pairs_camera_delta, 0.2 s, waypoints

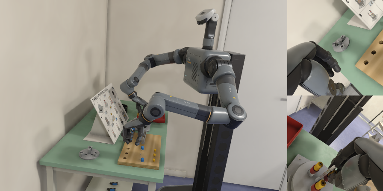R -11 128 1577, -1 96 28, 97 7 -21, 2, tips 16 38 123, 24 57 124, 6 55 124, -14 42 56. L -49 211 1056, -8 96 29, 90 19 -40, 23, tips 16 -27 124, 25 -67 125, 6 -66 125, -13 -40 67. Base. Camera 679, 8 -95 -29

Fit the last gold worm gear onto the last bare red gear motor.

R: position x=+0 y=+0 z=+1 grip=+1 thumb thumb_x=+0 thumb_y=-1 thumb_z=+0 index index_x=+0 index_y=+1 index_z=+0 middle middle_x=+0 middle_y=+1 middle_z=+0 ring ring_x=+0 ring_y=+0 ring_z=+0 | L: position x=+0 y=+0 z=+0 thumb thumb_x=+0 thumb_y=+0 thumb_z=+0 index index_x=+0 index_y=+0 index_z=+0 ring ring_x=+0 ring_y=+0 ring_z=-1
